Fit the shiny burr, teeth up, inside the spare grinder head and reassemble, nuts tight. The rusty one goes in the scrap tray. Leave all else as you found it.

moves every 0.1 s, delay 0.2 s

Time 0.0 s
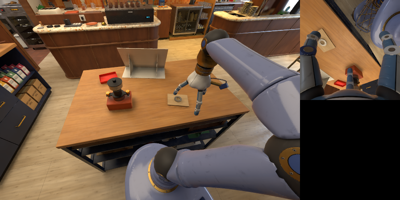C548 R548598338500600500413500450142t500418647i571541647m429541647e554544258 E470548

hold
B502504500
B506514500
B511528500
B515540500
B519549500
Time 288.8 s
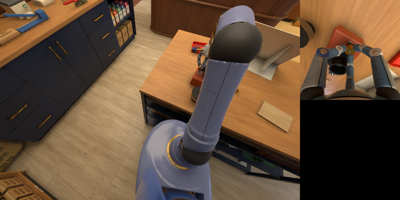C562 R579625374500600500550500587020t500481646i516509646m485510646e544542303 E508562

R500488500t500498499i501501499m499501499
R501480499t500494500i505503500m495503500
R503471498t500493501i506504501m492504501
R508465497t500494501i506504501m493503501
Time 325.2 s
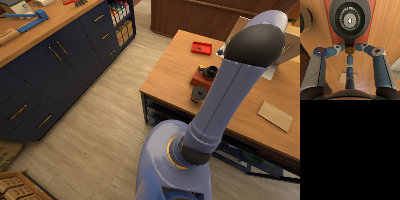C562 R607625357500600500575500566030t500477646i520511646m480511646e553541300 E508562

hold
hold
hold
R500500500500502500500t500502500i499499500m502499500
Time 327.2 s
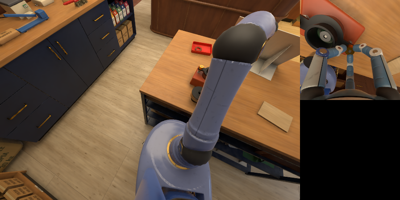C562 R607625357499600500583501445018t500482646i515508645m486508645e548543305 E508562

R500499501500525500500
R500499501500525500500
R500499501500525500500
R500499500500525500500
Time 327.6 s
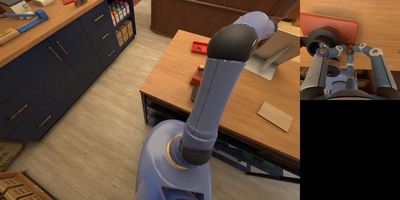C562 R607625357500600500556500417018t500482645i515508645m486509645e545544307 E508562

R500499500500525500500
R500499500500525500500
R500499500500525500500i476489485m520483485
R500499500500524500500
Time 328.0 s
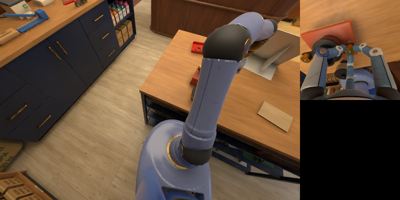C562 R607625357500600500522500402018t500482645i516508645m487509645e543545308 E508562

R500499500500524500500
R500499500499525500500
R500499500499526500500
R500499500500525500500i475490484m519482485
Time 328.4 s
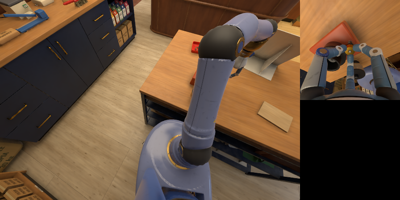C562 R606625357500600500486500401018t500482646i516507645m487509645e541547310 E508562

R500499500500523500500
R500499500500515500500i474492484
hold
Rm517480485
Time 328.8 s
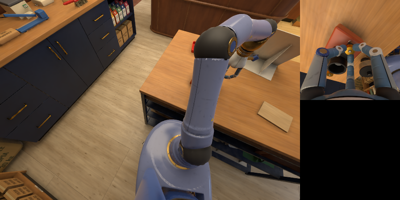C562 R606625357500600500453500412018t500482645i517506645m488510645e539549313 E508562

R500500500
R500500500500500500500
Ri473493484m517479485
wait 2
R500499500t500511495i485495493m511490493
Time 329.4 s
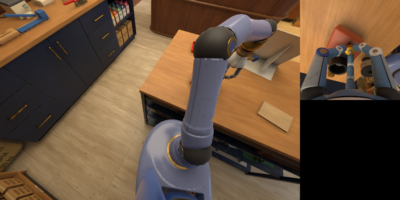C562 R606625357500600500452500412018t500482645i516506645m487510645e539549313 E508562

R500498500t500501500i498499500m501499500
Rt500499500i501500500m499500500
R500496500t500498500i501501500m498500500
R500488500t500498499i501501499m498500499
R500480499t500498499i501501499
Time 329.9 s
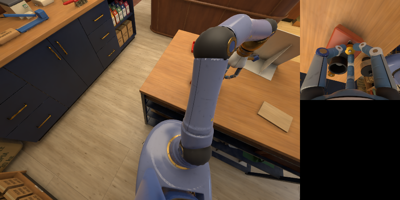C562 R606625357500600500452500412022t500480646i519507646m486511646e539549313 E508562

R500477499t500498500i501502500m496501500
R500478500500499500500t500498501i502503501m495501501
R498483502500495500500t500498501i501503501
R496487503500490500500i501503501m497501501
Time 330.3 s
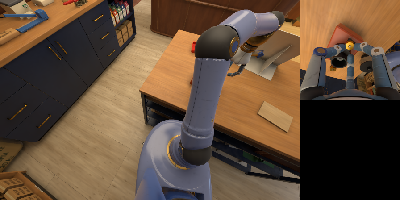C562 R606618357500600500452500413025t500478645i519508645m485511645e539547311 E508562

R494491504500483500500
R493492504500477500500
R491493505500470500500
R490494506500463500500
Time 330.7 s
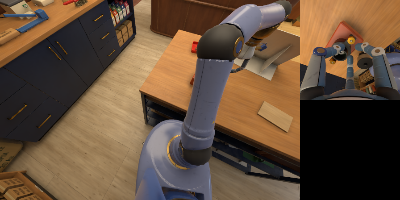C562 R605612358500600500465501406030t500477646i520511646m480512646e540545309 E508562

R490495506500456500500
R490496506500453500500
R490497506500451500500
R489497506500450501500
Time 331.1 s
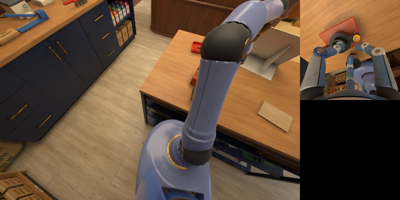C562 R600609360501600500526500404031t500477646i520512647m480512646e541542304 E508562

R489498507500450501500
R490498507500450500500
R489499507500450500500
R489499506500450500500m499500500
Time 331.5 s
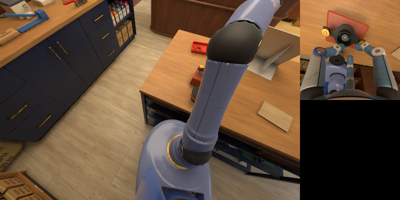C562 R596608363500600500579500439031t500477646i520512647m480512646e543541302 E508562

R489500506501450500500
R490500506501450500500
R490500507500450500500e501500500
R489501507500450500500
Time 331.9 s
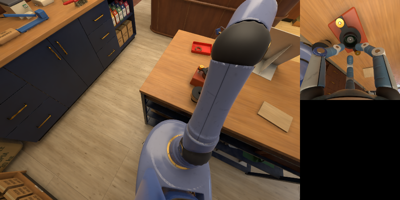C562 R591608366500600500598500519031t500477646i520512647m479512646e545539299 E508562

R488502507500450500500
R490502506500450500500
R490503506500450500500
R490504506500452500500
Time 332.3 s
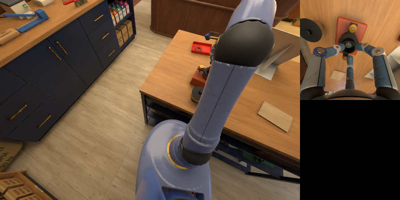C562 R587609369500600500567499574031t500477646i520512647m479512646e545539299 E508562

R490504506500456500500
R490505506500460500500
R491506505500468501500
R492507504500475500500
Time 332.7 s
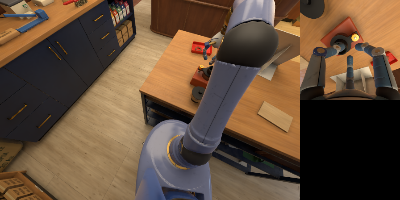C562 R583610371500600500502500600031t500477646i520512647m479512646e547539299 E508562

R494509504500482500500
R495510503500488500500
R498513502500494500500
R499514500
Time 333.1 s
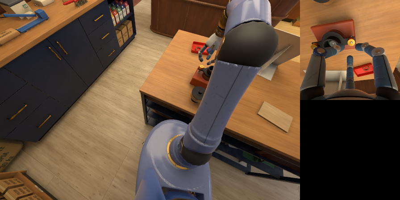C562 R579614374500600500461500592031t500477646i520512647m479512646e547540300 E508562

R500510500
hold
hold
hold
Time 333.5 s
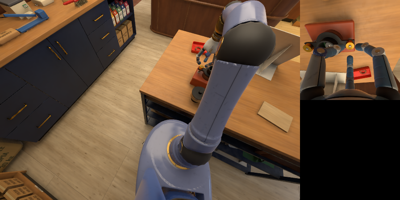C562 R579619374500600500458500591031t500477646i520512647m479512646e547540301 E508562

R500507500
R501514500
R501515500
R500512500
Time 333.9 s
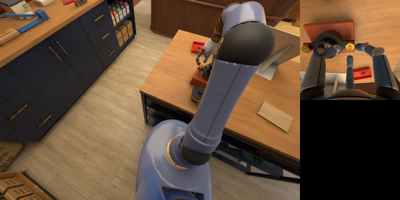C562 R579621374500600500458500591031t500477646i520512647m479512646e547541301 E508562

R499507500
hold
hold
hold
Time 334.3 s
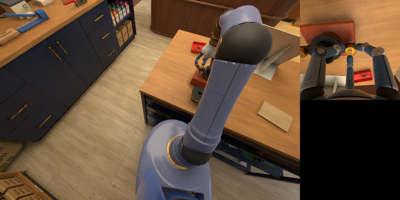C562 R579625374500600500458500591031t500477646i520512647m479512646e548541302 E508562

Rt500504500i496498500m504498500
hold
Rt500504500i496498500m504498500
Rt500504500i496497500m504498500
Rt500499500i499500500m504498500
Rt500501500i499499499m502499500
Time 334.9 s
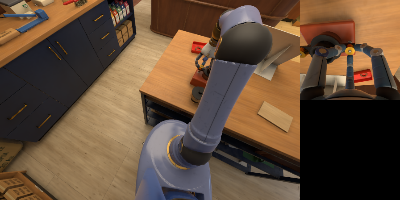C562 R579625374500600500458500591024t500480646i517510647m482510646e548541302 E508562

Rt500508496i489494494m509495495
Rt500515493i481489489m516490490
Rt500515493i480489489m517490489
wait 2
R501499500500504500500
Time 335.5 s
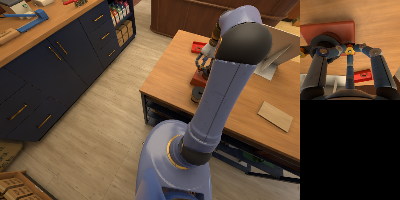C562 R579625374500600500458500591019t500482646i515509646m486509645e548541302 E508562

R500499500500508500500
R500499500500513500500
R500499500500518500500t500516492i478489487m518488489
R500499500500524500500t500518491i475489485m519486487
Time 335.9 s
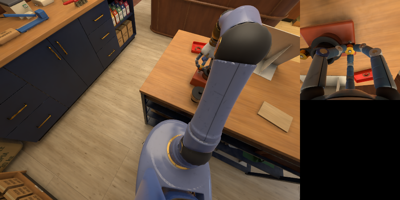C562 R579625374500600500465500594019t500482646i516508646m486509645e547541302 E508562

R500499500500529500500t500520489i472488482m521484485
R500499500500529500500e492501503
R500499500500525500500i472489482m520484485
R500499500500523500500i471490482
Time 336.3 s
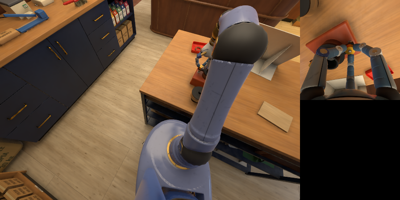C562 R579625374500600500502500600018t500482646i517507646m488510645e546542303 E508562

R500499500500522500500
R500499501500517500500m518481485
R500499500500511500500i472492483m517479485
R500499500500508500500
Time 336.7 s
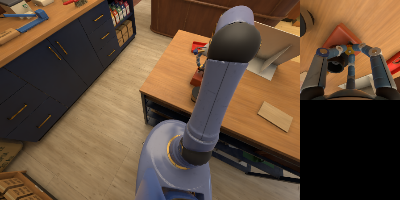C562 R579625374500600500536500593018t500482646i516505646m489512645e543542304 E508562

R500499500500508500500i471494483m516477485
R500499500500508500500
R500499500501507499500i471495483m515476485
R500500500500500500500
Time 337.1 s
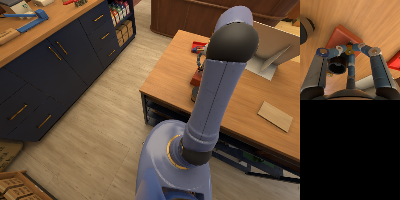C562 R579625374499600500545500589018t500482646i516505646m489512645e543542304 E508562

Ri470496483m515475485
hold
Rm515474485
hold
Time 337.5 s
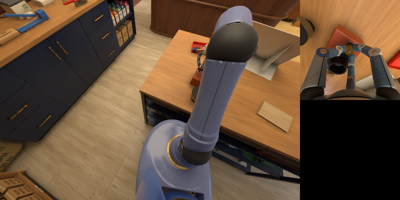C562 R579625374499600500546501589018t500482646i515507645m488511645e543542304 E508562

Ri473493484m516476484
Rt500510496i487496494m510491494
R500499500t500499500i500499500m502503500
R500498500i501500500m501503500
R500498500t500498500i501501500m500502500
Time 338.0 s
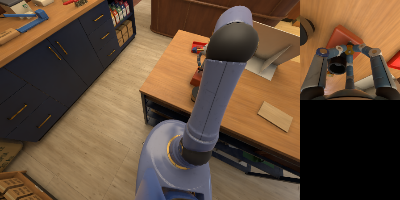C562 R579625374499600500546501589018t500482646i515508646m485508646e543542304 E508562

R500496500t500498499m500502499
R500494500t500497499i501502499m499502499
R500490500
R500486500t500499501i503502500m496501501
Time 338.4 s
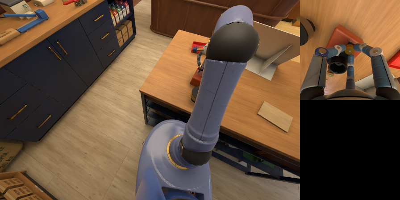C562 R579624374499600500546500589023t500479646i517508646m485512646e543542304 E508562

R500486500t500499501i503502501m496500501
R500489500m496499501
R501494500
Ri501501500
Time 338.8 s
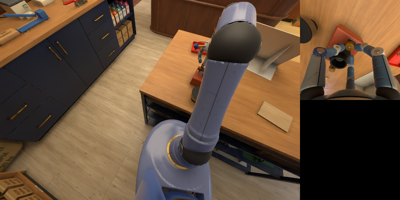C562 R579619374499600500546500589028t500477646i519510646m482513646e543542303 E508562

Rm499500500
hold
Rt500499500i501501500m499500500
R499495499500501500500t500493500i505504500m494503500
R499487497500502500500t500488500i510506500m489506500
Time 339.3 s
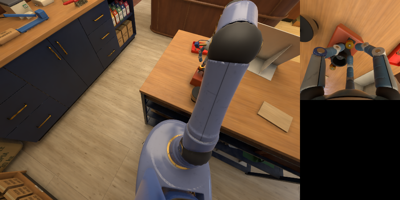C562 R579618374499600500546501589031t500476646i521511646m480512646e543541303 E508562

R498483488500509500500t500484500i514508500m486508500
R495485475500520500500t500483500i516509500m484509500
R493491465500532500500t500482500i517510500m484509500
R492497460499542500500t500482500i517510500m483510500
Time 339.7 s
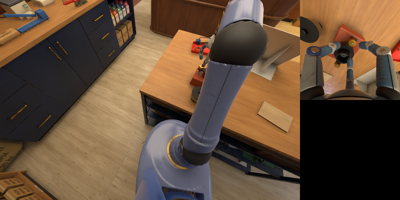C562 R578613370499600500555500583057t500463647i531518646m469518647e543540300 E508562

R492502458499547500500t500484500i515509500m485509500
R492506458499548500500
R492509459499548500500
R492511460498548500500t500498500
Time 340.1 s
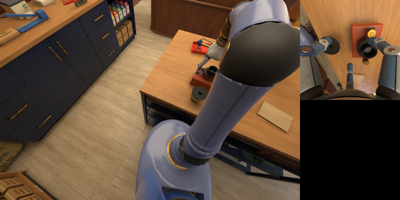C562 R574613351500600501596500527103t500440647i552530647m449530647e540531280 E508562

R492515462499543501500
R493519464499537500500
R495522473499525500500
R496523486499512500500
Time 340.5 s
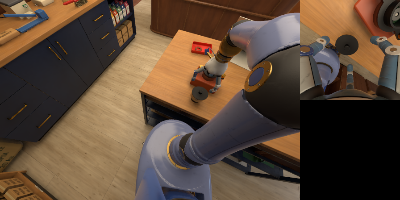C562 R571618337499600501595501470107t500438647i553531647m447531647e542529267 E508562

R499517495499504500500
R500507499
hold
hold
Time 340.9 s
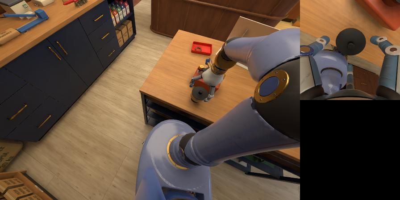C562 R570627331500600499589500454107t500438647i553531647m447531647e543528263 E508562

R501508501
R501517501
R501522501
R500522500
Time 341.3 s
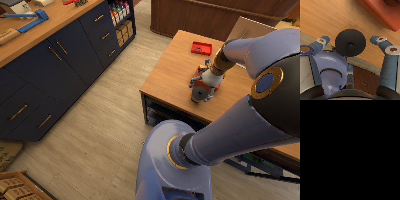C562 R570629331500600499589500455107t500438647i553531647m447531647e543528265 E508562

R500518500501501500500
R500514500
R500507500
R500502500
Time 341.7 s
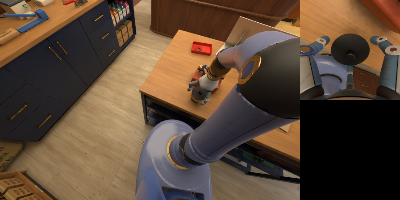C562 R570638331500600500589500454107t500438647i553531647m447531647e542529271 E508562

hold
hold
Rt500507500i495497500m505497500
Rt500513500i490494500m509494500
Rt500512500i490494500m510494500
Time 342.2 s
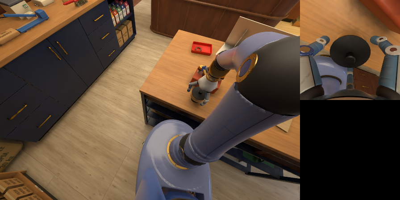C562 R570639331500600500589500454107t500438647i553531647m447531647e541529272 E508562

Ri490494500m510494500
Rt500492500i500499500m504498500
Rt500493500i499499500m501500500
Rt500501500i493496500m506497500
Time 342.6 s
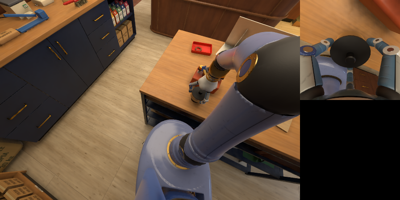C562 R570639331500600500589500454086t500448647i545526647m457525647e541529272 E508562

Rt500510499i485492498m514492498
Rt500514499i481489497m518490497
Ri482491497
hold
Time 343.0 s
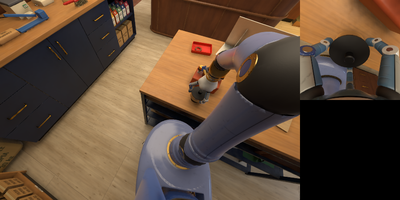C562 R570639331500600500589500454084t500447647i543524647m458523647e541529272 E508562

hold
R500490500500499500500
R500479500500498500500
R502464503500491500500
R505452507500481500500
R509445514500468500500
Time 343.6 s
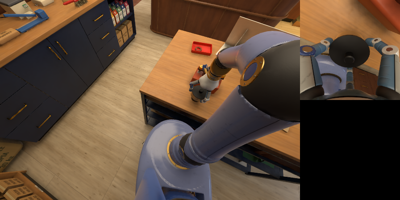C562 R570633331500600500590500456084t500447647i543524647m458523647e543528267 E508562

R514444522500458500500
R520450532500454500500
R525456539500453500500
R529466545500452500500
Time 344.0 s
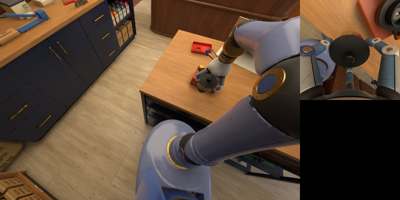C562 R575610339500600500600500505084t500447647i543524647m458523647e542529269 E508562

R531476548500452500500
R529491545500458500500
R525504538501465500500e512522546
R515513523501479500500m518493496
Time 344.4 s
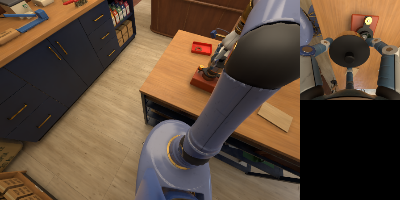C562 R586597354499600500579501561084t500447647i543524647m458523647e543533286 E508562

R507516510501490499500
R502511503
hold
R500500500500500500500
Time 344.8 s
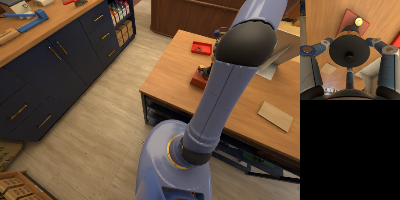C562 R593601365499600499554501584084t500447647i543523647m459523646e546540299 E508562

hold
hold
R500502500
R501503499
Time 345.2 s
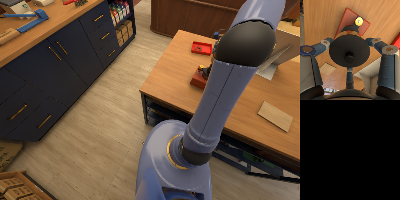C562 R593602365500600500553500585084t500447647i543523647m459523646e546540299 E508562

R501503499
hold
R500502500
R500504500
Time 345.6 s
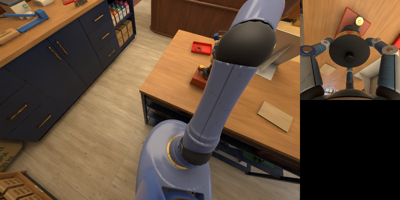C562 R593603365500600500553500585084t500447647i543523647m459523646e546540299 E508562

R500505500
R500505500
R500504500
R500503500
